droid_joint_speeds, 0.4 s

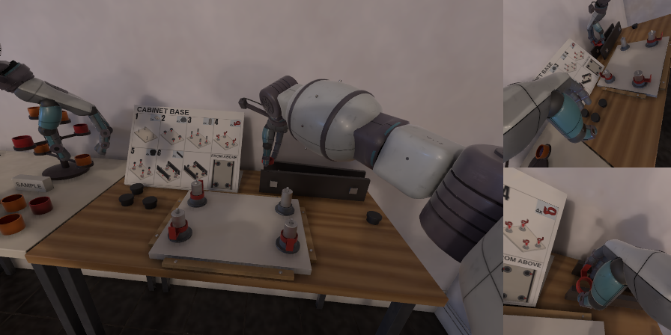R joints 126 14 -83 68 61 -69 57, 975 86 142, 1 11 -99, 100 4 1, 50, tips 20 23 153, 35 101 155, 9 86 152. L joints 112 91 -57 118 95 -69 7, 610 456 219, 0 0 -100, -93 38 0, 52, tips 21 -22 153, 34 -94 155, 9 -94 155. Torso joints 291. Camera 282 -114 436, 85 32 -43, 38 -93 5

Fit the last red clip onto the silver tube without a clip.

[-0.04, 0.55, 0.02, 0.77, 0.04, -0.04, 0.07, 0.71, 0.004, -0.001, 0.001, 0.000, 0.000, 0.000, 0.000, 0.000, 0.000, -0.01, 0.00, -0.01, 0.00, 0.00, 0.01, 0.00, 0.56, 0.000, 0.000, 0.000, 0.000, 0.000, 0.000, 0.000, 0.000, 0.000, 0.003]
